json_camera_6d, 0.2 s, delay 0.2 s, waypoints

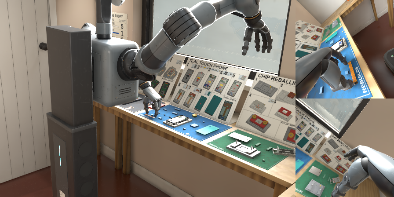R 415 -189 1324, -2 95 32, 75 -20 63, 96, tips 17 -13 122, 29 106 123, 6 107 125, -18 107 121. L 23 76 1813, -2 94 33, -78 -22 58, 30, tips 17 -15 124, 26 -78 125, 6 -44 75, -13 -40 67. Base. Camera 667, 3 -95 -32
{"right": {"position": [0.415, -0.189, 1.324], "rotation": [-0.664, -0.257, 0.702, 0.747, -0.197, 0.634], "gripper": 0.096, "thumb": [0.017, -0.013, 0.122], "index": [0.029, 0.106, 0.123], "middle": [0.006, 0.107, 0.125], "ring": [-0.018, 0.107, 0.121]}, "left": {"position": [0.023, 0.076, 1.813], "rotation": [-0.621, 0.247, -0.744, -0.784, -0.216, 0.582], "gripper": 0.030, "thumb": [0.017, -0.015, 0.124], "index": [0.026, -0.078, 0.125], "middle": [0.006, -0.044, 0.075], "ring": [-0.013, -0.040, 0.067]}, "base": [0.000, 0.000, 0.000]}

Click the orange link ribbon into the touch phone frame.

{"right": {"position": [0.415, -0.190, 1.324], "rotation": [-0.661, -0.257, 0.705, 0.749, -0.190, 0.634], "gripper": 0.096, "thumb": [0.017, -0.013, 0.122], "index": [0.029, 0.106, 0.124], "middle": [0.006, 0.107, 0.125], "ring": [-0.018, 0.107, 0.121]}, "left": {"position": [0.022, 0.074, 1.810], "rotation": [-0.621, 0.247, -0.744, -0.783, -0.216, 0.583], "gripper": 0.030, "thumb": [0.017, -0.015, 0.124], "index": [0.027, -0.078, 0.125], "middle": [0.006, -0.044, 0.076], "ring": [-0.013, -0.040, 0.067]}, "base": [0.000, 0.000, 0.000]}
